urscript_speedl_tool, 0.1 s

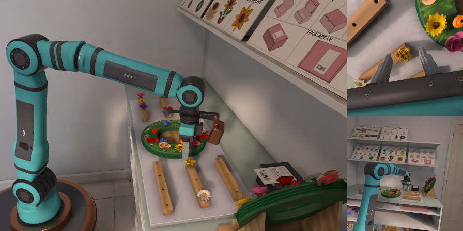R 72 566 827, 0 100 0, 22 0 98, 54. Base. Camera 1499, 2 46 89, 100 -4 0

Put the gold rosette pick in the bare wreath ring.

speedl(in_tool([-0.017, -0.014, 0.002, -0.02, 0.03, -0.07]), a=5)
rq_move(130)
set_base([0.000, 0.000, 0.00])
